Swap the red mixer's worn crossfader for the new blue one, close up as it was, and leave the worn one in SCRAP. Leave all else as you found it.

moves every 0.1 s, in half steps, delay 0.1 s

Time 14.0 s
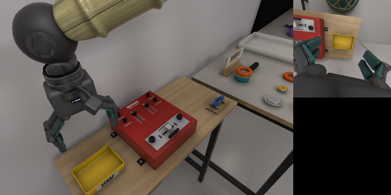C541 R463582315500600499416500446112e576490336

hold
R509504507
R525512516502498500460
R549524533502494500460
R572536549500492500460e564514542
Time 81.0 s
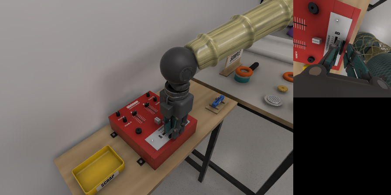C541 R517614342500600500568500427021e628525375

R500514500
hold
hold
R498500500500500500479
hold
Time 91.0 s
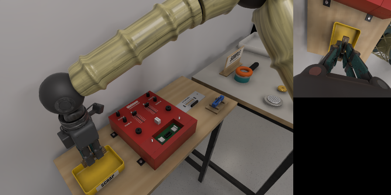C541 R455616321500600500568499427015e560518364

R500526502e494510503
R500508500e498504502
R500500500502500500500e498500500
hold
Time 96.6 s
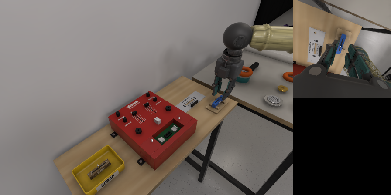C541 R572620393500600500571500429030e688570365

hold
R496508502500502500500
R495520506
R498534504
R500542500
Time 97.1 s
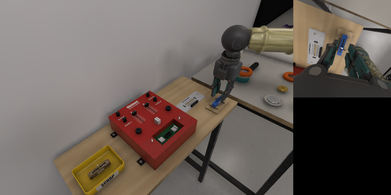C541 R571623394500600500570500429030e688570365

R500538500
R498528500
hold
R498502498
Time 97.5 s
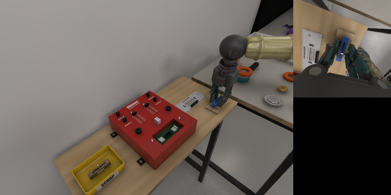C541 R571630394500600500570499429030e688572366

R500498498502500500478
hold
hold
R498500500
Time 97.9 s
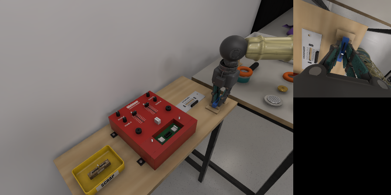C541 R571630394500600500570500429017e688572366

hold
hold
R498484500e500504502
R498464500
R500440500
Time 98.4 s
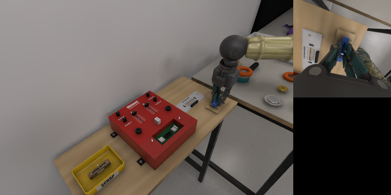C541 R571629394500600501570500429015e688573366

R498422498
R493420491
R479434484
R455460466498502500500
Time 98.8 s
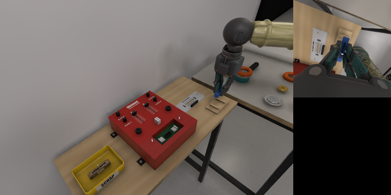C541 R570614393500600501570501429015e687568365

R429482445
R414494432e433438526
R409498425e425436527
R409502425500502502500e417434524
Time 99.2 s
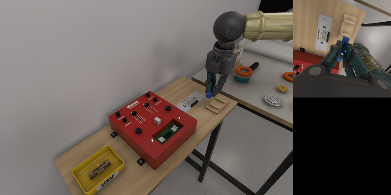C541 R559608385500600500569500428015e676555369

R407500425e412432522
R407500425e404436519
R407500425e398438517
R407502425498502502500e392440512
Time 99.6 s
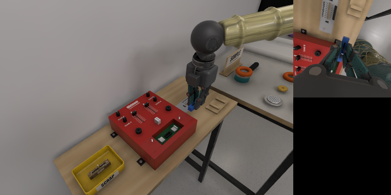C541 R539608368500600501569500428015e656539373

R408502427e391446508
R420510436e401458505
R436516450500502502500e417472504
R463514470
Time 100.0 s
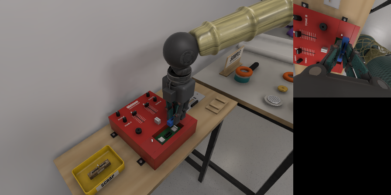C541 R520609352501600500568500427015e633527375

R485510489
R496504498
hold
hold
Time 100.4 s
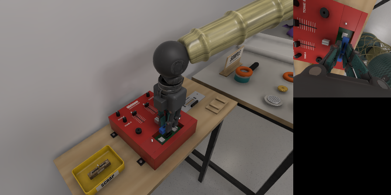C541 R513612347500600500568500426015e626525376

hold
hold
R500508502
R500516502500498500500
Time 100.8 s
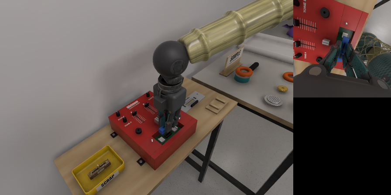C541 R513612347500600500568500427015e626525376

R500526500
R500534500
R500530500
R500520500
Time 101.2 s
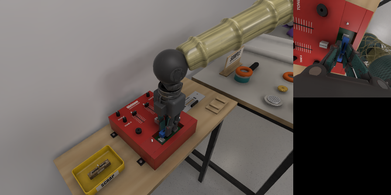C541 R513617347500600500568500427015e624527377

R500512498
R498512498
R498514500e495510508
R500516500
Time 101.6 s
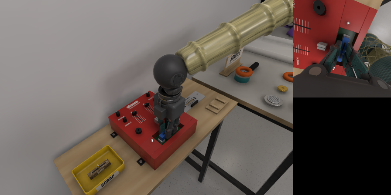C541 R513621347500600500568500427015e623527378

R500518500
R500518500
R500518500
hold
hold
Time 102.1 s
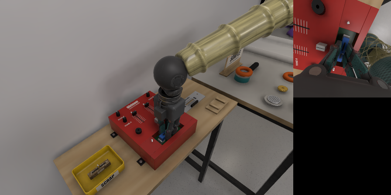C541 R513622347500600500568501427015e623528378

R500510500
R500502500
R500498500
R500496500
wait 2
R500498500500500500510
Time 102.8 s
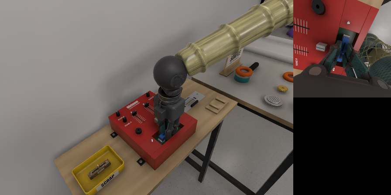C541 R513621347500600500568500427015e623528378

R500498500500500500505
hold
hold
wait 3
R498484500
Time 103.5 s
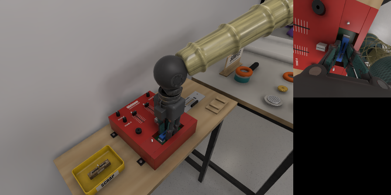C541 R513621347500600500568500427020e623528378

R500468500
R502454500e513492489
R506452505e519496492
R517468528e535508495
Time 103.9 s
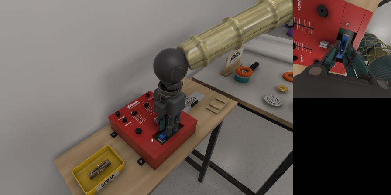C541 R513617347500600500568500427020e625526376

R535486554e554524501
R553498577e574540505
R564502590e582546502
R567500595e582552500
